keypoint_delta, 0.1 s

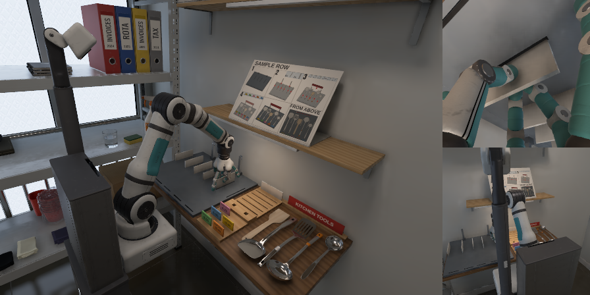R 50 700 1141, 2 99 15, -65 -11 75, 2, tips 0 -10 146, 89 -29 145, 6 5 145, -6 6 145, -90 -30 145. Base. Camera 748, 2 41 91, 100 -6 0

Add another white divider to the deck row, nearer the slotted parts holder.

R500508500498501502503502495t500515490i501500500m492490492r509490492l500500500 B500500500
